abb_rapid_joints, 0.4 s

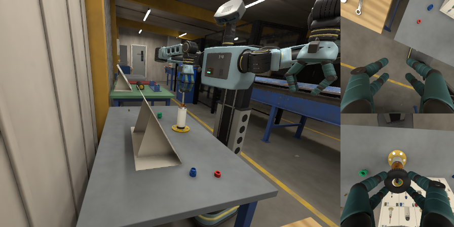R joints 92 28 -81 129 -84 97 -160, 302 -39 265, 3 0 -100, 15 99 0, 39, tips 19 -27 130, 19 29 131, -19 27 130, -19 -27 131. L joints 73 130 -55 122 -69 102 -81, 219 499 350, 0 0 -100, 20 -98 0, 36, tips 19 26 131, 19 -26 131, -19 -26 131, -19 26 131. Torso joints 706. Base. Camera 817 717 401, -47 -83 -31, -88 47 6
T_ROB_R: MoveAbsJ [92.2,28.3,-81.4,129.0,-84.3,96.7,-160.3], vmax, fine, tool0;
T_ROB_R: g_MoveTo 39.5;
T_ROB_R: Set_thumb [18.9,-27.1,130.4];
T_ROB_R: Set_index [18.6,28.6,130.9];
T_ROB_R: Set_middle [-18.6,27.4,130.4];
T_ROB_R: Set_ring [-18.6,-26.5,130.8];
T_ROB_L: MoveAbsJ [72.9,130.0,-54.6,122.3,-68.6,102.1,-80.7], vmax, fine, tool0;
T_ROB_L: g_MoveTo 35.7;
T_ROB_L: Set_thumb [18.6,25.9,131.0];
T_ROB_L: Set_index [18.6,-26.0,130.9];
T_ROB_L: Set_middle [-18.6,-26.1,130.5];
T_ROB_L: Set_ring [-18.6,26.1,130.9];
Set_torso [706.3];
Set_base [0.0,0.0,0.0];

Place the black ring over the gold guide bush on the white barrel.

T_ROB_R: MoveAbsJ [85.9,28.8,-91.5,130.1,-97.5,90.2,-159.9], vmax, fine, tool0;
T_ROB_R: g_MoveTo 24.5;
T_ROB_R: Set_thumb [18.2,-10.6,126.2];
T_ROB_R: Set_index [19.6,1.6,121.8];
T_ROB_R: Set_middle [-17.6,2.5,122.4];
T_ROB_R: Set_ring [-17.6,-2.6,122.7];
T_ROB_L: MoveAbsJ [73.0,130.1,-54.9,122.4,-68.7,101.8,-80.7], vmax, fine, tool0;
T_ROB_L: g_MoveTo 35.6;
T_ROB_L: Set_index [18.6,-25.8,130.9];
T_ROB_L: Set_middle [-18.6,-26.6,130.3];
T_ROB_L: Set_ring [-18.6,25.5,130.8];
Set_torso [708.1];
Set_base [0.2,0.0,0.0];
